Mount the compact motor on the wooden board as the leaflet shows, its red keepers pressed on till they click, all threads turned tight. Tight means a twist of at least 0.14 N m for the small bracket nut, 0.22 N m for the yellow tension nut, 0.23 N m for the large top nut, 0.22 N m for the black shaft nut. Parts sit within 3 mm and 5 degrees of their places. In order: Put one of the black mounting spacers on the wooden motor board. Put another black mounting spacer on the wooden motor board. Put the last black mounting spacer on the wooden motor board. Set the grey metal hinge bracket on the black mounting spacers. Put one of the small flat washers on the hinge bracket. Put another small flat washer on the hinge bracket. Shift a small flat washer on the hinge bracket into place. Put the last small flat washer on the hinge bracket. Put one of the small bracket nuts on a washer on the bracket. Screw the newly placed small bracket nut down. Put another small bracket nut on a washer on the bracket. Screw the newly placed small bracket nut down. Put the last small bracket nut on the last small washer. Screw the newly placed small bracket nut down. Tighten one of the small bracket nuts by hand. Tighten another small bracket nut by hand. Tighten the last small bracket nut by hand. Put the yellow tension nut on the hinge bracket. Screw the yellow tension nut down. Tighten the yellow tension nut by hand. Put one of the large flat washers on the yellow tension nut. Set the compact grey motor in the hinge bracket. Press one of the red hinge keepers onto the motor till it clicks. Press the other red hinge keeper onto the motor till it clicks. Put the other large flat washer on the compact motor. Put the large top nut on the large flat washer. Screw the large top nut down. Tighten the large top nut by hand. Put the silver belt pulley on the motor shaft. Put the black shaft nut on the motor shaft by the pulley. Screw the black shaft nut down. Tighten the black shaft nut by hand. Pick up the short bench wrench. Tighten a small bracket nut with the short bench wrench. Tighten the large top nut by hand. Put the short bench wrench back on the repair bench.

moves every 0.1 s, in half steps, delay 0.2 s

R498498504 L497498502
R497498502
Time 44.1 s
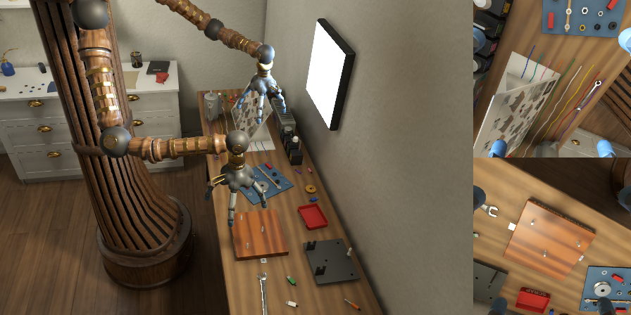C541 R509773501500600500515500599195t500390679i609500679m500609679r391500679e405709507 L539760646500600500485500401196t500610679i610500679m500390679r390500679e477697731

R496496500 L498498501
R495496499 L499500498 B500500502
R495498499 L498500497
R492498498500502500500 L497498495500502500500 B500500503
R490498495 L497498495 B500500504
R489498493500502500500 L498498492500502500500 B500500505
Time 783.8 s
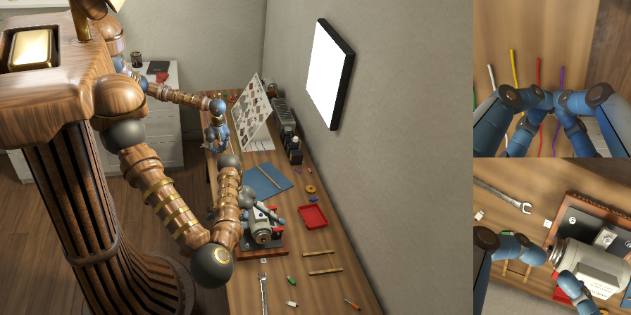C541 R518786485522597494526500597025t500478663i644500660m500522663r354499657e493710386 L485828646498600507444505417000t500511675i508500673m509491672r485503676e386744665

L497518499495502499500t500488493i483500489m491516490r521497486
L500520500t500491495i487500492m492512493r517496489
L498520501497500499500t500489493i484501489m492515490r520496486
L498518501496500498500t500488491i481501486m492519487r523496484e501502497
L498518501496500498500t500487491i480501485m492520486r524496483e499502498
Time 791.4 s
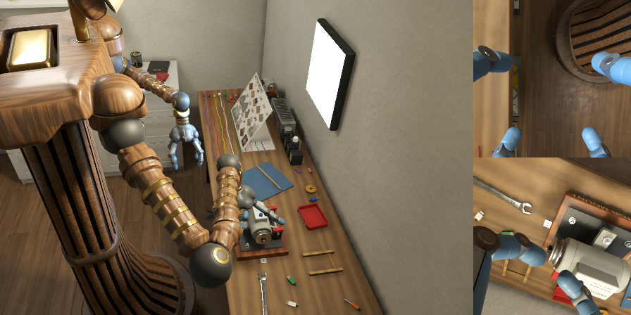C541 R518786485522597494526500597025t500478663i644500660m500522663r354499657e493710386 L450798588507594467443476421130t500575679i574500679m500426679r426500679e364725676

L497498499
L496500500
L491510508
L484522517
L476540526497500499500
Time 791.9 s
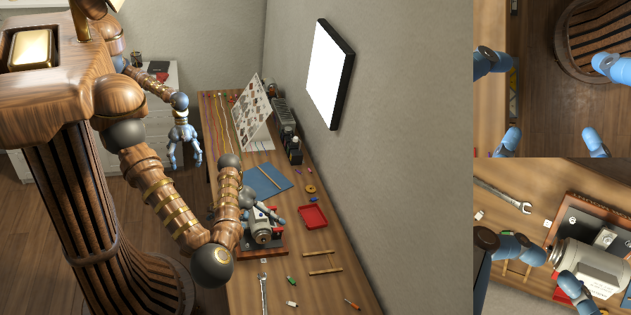C541 R518786485522597494526500597025t500478663i644500660m500522663r354499657e493710386 L450799588507594466443476421130t500575679i574500679m500426679r426500679e363724676

L468556536495500499500
L460566545495500499500
L456574550496500500500
L456578550496500500500
L456578550495500499500e473474502
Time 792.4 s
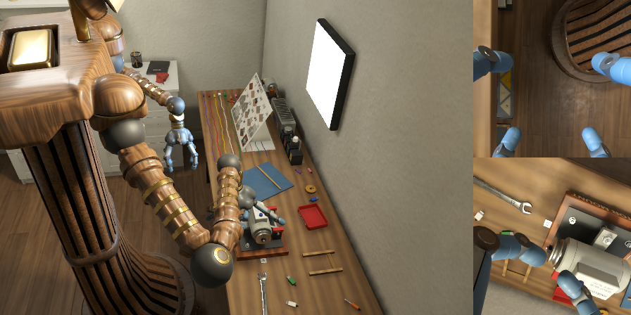C541 R518786485522597494526500597025t500478663i644500660m500522663r354499657e493710386 L442813598507593463443473422130t500575679i574500679m500426679r426500679e349720674

L456576550496500498500e494460518
L456576550497500499500e498472513
L456576550496500500500
L454576551495500499500
L454576551496500498500
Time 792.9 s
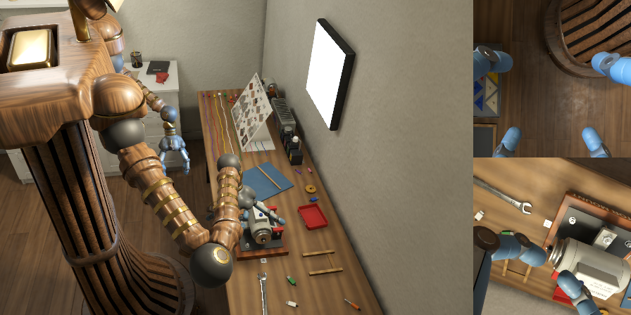C541 R518786485522597494526500597025t500478663i644500660m500522663r354499657e493710386 L430835611507591459443470424130t500575679i574500679m500426679r426500679e345714675

L456576550497500499500
L461568544497500499500e484532477
L467560539497500499500e481536472
L474544530e487528478
L481530519500500500500e495516489
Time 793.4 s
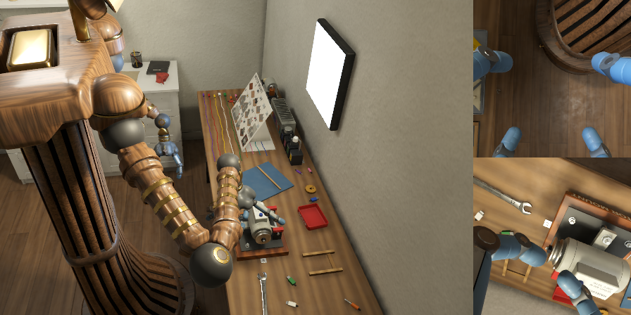C541 R518786485522597494526500597025t500478663i644500660m500522663r354499657e493710386 L419855625509589454442467425130t500575679i574500679m500426679r426500679e340720670

L489514509e500508496
hold
hold
hold
L499500498
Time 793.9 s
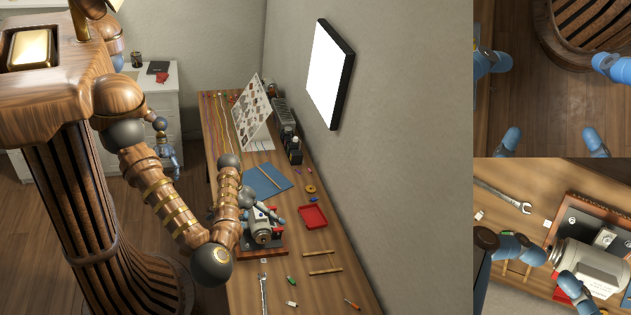C541 R518786485522597494526500597025t500478663i644500660m500522663r354499657e493710386 L416861629509588454442467425130t500575679i574500679m500426679r426500679e339723668

L501500497
hold
hold
hold
Le496506493
Le483516480
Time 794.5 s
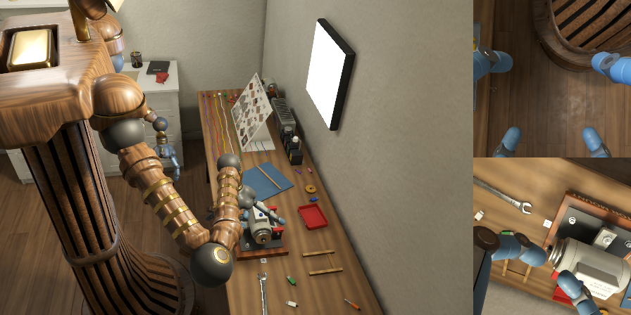C541 R518786485522597494526500597025t500478663i644500660m500522663r354499657e493710386 L416861628509588454442467425130t500575679i574500679m500426679r426500679e339723668

Le474526469
Le472528465
hold
hold
hold
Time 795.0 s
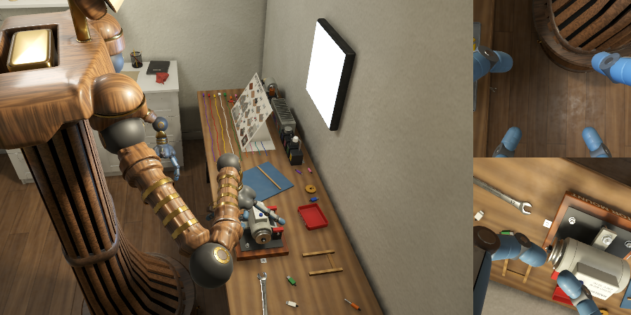C541 R518786485522597494526500597025t500478663i644500660m500522663r354499657e493710386 L416861628509588454442467425130t500575679i574500679m500426679r426500679e334728662

R506492487 L504514500503504501500t500499500i499500500m500501500r501500500e522500513
R516482472 L507532500507508500500t500493500i493500500m500506500r506500500e544500527
R528470453 L514552501513514499500t500488500i488500500m500512500r512500500e557516521
R534462437 L520568502520518498500t500488500i488500500m500512500r512500500e559534504
R541454426 L524584502522520498500t500488500i488500500m500512500r512500500e558552488
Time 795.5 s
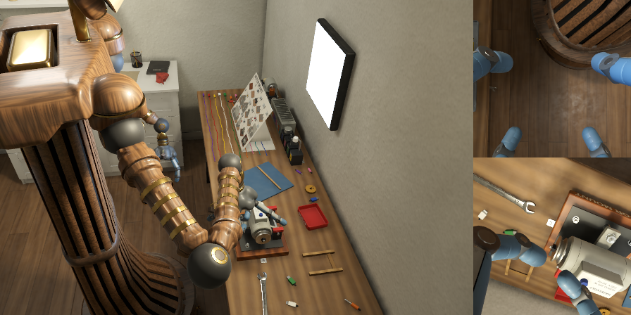C541 R521783482522597494526500597025t500478663i644500660m500522663r354499657e490705381 L417866629507590457439470427122t500571679i571500679m500429679r429500679e342729665

R545450419 L525592503525524499500t500488500i488500500m500512500r512500500e557564475
R546450418 L527596502527524498500t500488500i488500500m500513500r512500500e557568467
R548448417 L526596505527524498500t500487500i487500500m500513500r513500500e559566462
R547446420 L526596505527524498500t500487500i487500500m500513500r513500500e552572447
R544442422 L525596503527524498500t500487500i487500500m500513500r513500500e551570438
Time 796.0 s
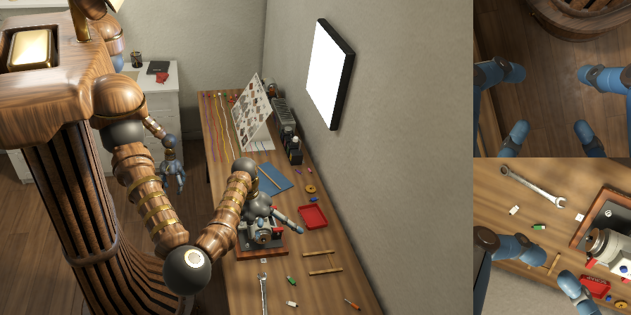C541 R532772463522597495525500597025t500478663i644500660m500522663r354499657e479692370 L424888630502596473426483435087t500552679i554500679m500446679r446500679e355742661

R540436427 L523588503527522498500t500498499i498500499m500503499r503500499
R536432429498500497500 L518574503522518498500t500493497i489500496m500511496r511500496
R530432437493502488500 L514554503517514497500t500497500i497500500m500503500r503500500
R523430446488502477500 L509536504512510497500i497500501m500503501r503500501
R518422449484502470500 L504518502i499500502m500501502r501500502
